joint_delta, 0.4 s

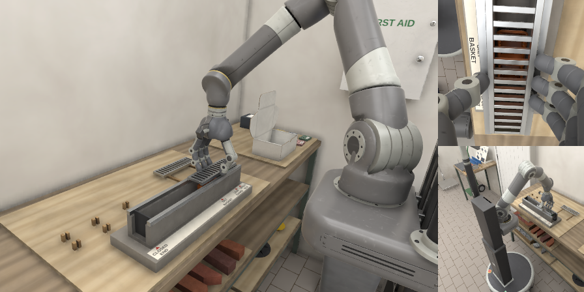R joints 51 30 48 118 -45 53 5, 515 -82 149, 0 0 -100, 100 -5 0, 53, tips 0 -40 176, 30 37 178, 0 37 178, -30 37 178. Torso joints 828. Base. Camera 76 672 542, 46 -82 -35, -86 -51 7

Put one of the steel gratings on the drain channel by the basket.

R500500500500500500500509t500495500i500505500m500506500r500505500 B500500500
